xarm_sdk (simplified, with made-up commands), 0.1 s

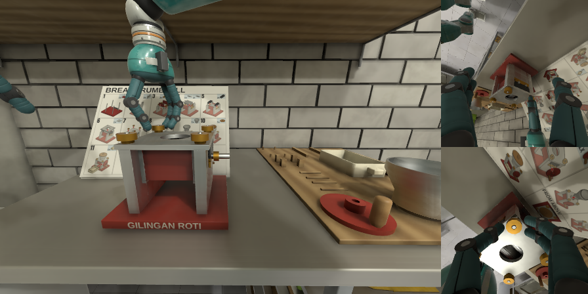R 559 -14 159, 1 0 -100, 53 -85 1, 33, tips 0 -26 146, 12 24 147, -12 25 147. L 438 149 196, 11 -41 -91, 97 26 0, 126, tips 0 75 146, 12 -74 146, -12 -74 147. Base. Head -20 14. Camera 196 -32 187, 91 -33 -24, -34 -94 0
right.set_servo_cartesian([558.7, -14.3, 159.5, 179.6, -0.4, 32.1])
right.set_gripper_position(223)
right.move_thumb(0.0, -25.8, 145.9)
right.move_index(11.5, 24.2, 146.9)
right.move_middle(-11.5, 24.5, 146.7)
left.set_servo_cartesian([438.3, 149.0, 196.2, 179.8, 24.9, 104.7])
left.set_gripper_position(850)
left.move_thumb(0.0, 75.2, 145.9)
left.move_index(11.5, -73.9, 146.2)
left.move_middle(-11.5, -74.4, 146.5)
base.move(0.0, 0.0, 0.0)
head.move(-20.0, 14.0)

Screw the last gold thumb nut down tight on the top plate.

right.set_servo_cartesian([558.7, -14.2, 158.4, 179.6, -0.4, 61.1])
right.set_gripper_position(226)
right.move_thumb(0.0, -25.9, 145.8)
right.move_index(11.5, 24.3, 146.9)
right.move_middle(-11.5, 24.2, 146.7)
left.set_servo_cartesian([438.3, 149.1, 196.1, 179.7, 24.9, 104.5])
left.move_thumb(0.0, 75.2, 145.7)
left.move_index(11.5, -74.0, 146.1)
left.move_middle(-11.5, -74.5, 146.1)
